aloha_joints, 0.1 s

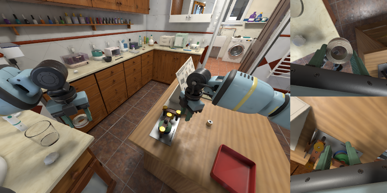R joints 119 27 -87 83 -91 93 -56, 577 -139 108, 0 0 -100, -93 -38 0, 35. L joints 113 66 -70 120 95 -103 -86, 430 317 161, 0 -1 -100, 63 -77 0, 56. Torso joints 372. Base. Head 9 37. Camera 213 13 487, 79 12 -60, 15 -99 0
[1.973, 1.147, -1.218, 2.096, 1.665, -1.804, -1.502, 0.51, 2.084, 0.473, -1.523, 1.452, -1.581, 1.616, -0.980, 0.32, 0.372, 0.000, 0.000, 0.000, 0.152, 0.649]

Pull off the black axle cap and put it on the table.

[1.973, 1.148, -1.218, 2.097, 1.665, -1.804, -1.503, 0.44, 2.100, 0.373, -1.508, 1.449, -1.567, 1.637, -0.883, 0.32, 0.372, 0.000, 0.000, 0.000, 0.152, 0.649]
